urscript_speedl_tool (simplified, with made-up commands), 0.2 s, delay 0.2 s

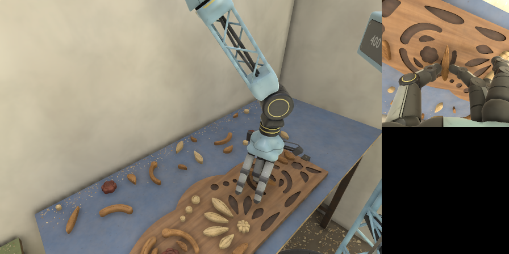R 218 581 553, -1 100 -2, -58 -2 -82, 15, tips 0 -21 176, 30 109 168, 0 18 178, -30 110 169. Base. Camera 661, -2 56 83, 100 4 0

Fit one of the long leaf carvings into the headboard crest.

speedl(in_tool([0.035, 0.160, 0.005, 0.02, 0.03, -1.50]), a=5)
rq_move(255)
set_thumb([0.000, 0.000, 0.000])
set_index([0.000, 0.000, 0.000])
set_middle([0.000, 0.000, 0.000])
set_ring([0.000, 0.000, 0.000])
set_base([0.000, 0.000, 0.00])
